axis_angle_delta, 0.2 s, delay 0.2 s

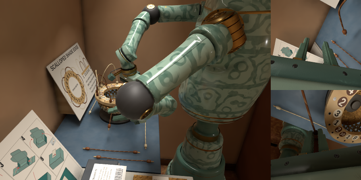R 348 56 178, -13 -14 -98, 82 -58 -3, 12. L 374 235 180, 93 10 -36, -33 -28 -90, 34. Base. Camera 92 882 651, 26 -85 -46, -95 -30 3

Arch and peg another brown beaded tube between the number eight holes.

right position: 2.0 0.8 0.8; rotation: 0.79 -0.54 -0.30 3.5; gripper: 0.0
left position: 1.4 -0.7 0.5; rotation: -0.57 0.82 0.07 16.5; gripper: 2.4
base: 0.0 0.0 0.0
